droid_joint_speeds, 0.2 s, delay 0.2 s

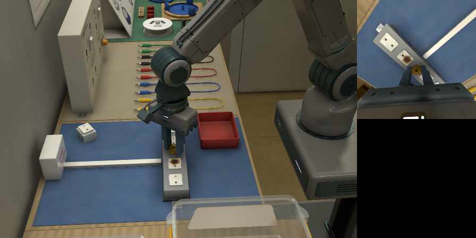R joints -18 24 3 105 -2 52 152, 513 167 54, -1 -1 -100, 77 -64 0, 26. Torso joints 436. Base. Camera 553 948 718, -5 -80 -60, -100 7 -1

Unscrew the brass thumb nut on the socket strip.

[0.32, 0.02, 0.40, 0.00, -0.21, -0.01, -1.90, 0.85, 0.000, 0.000, 0.000, 0.00]
